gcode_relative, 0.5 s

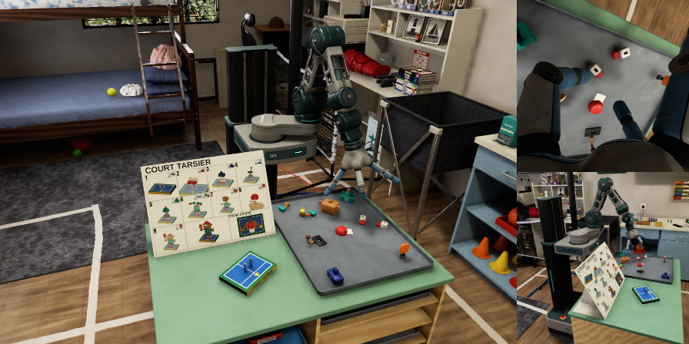R 472 216 127, 30 16 -94, 86 -46 20, 52, tips 0 -36 158, 124 0 138, 0 36 157, -124 0 138. Base. Camera 1481 -499 839, -84 27 -47, 31 95 0

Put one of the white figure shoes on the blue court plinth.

G91 G1 X19.7 Y3.0 Z-55.3 A-7.3 B13.8 C-1.6 S52.4
